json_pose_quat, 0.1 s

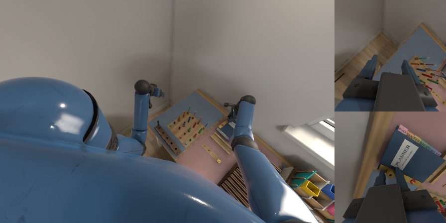R 660 -237 831, 0 0 -100, -98 -17 0, 31. L 511 301 1006, 56 0 -83, 12 -99 9, 70. Base. Camera 92 29 1595, 47 22 -86, 43 -90 0
{"right": {"position": [0.660, -0.237, 0.831], "rotation": [0.001, -0.766, 0.643, -0.002], "gripper": 0.031}, "left": {"position": [0.511, 0.301, 1.006], "rotation": [0.024, 0.953, 0.072, 0.293], "gripper": 0.070}, "base": [0.000, 0.000, 0.000]}

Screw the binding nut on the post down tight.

{"right": {"position": [0.660, -0.237, 0.832], "rotation": [0.001, -0.897, 0.442, -0.002]}}
